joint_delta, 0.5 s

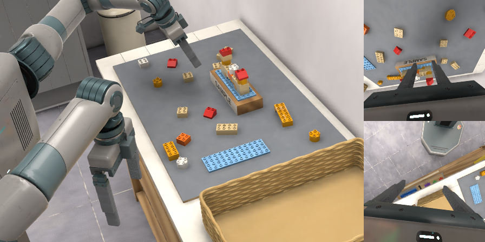R joints 114 39 -87 115 -66 98 -102, 494 -168 1039, 0 0 -100, 0 100 0, 128. L joints 119 100 -108 127 73 -90 58, 426 594 891, 32 20 -92, -53 85 0, 50. Torso joints 578. Base. Camera 967 -985 1931, -29 74 -61, 96 27 -13

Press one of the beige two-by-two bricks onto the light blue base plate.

R500500500500500500499500 L434508467299618499252500 B500500500
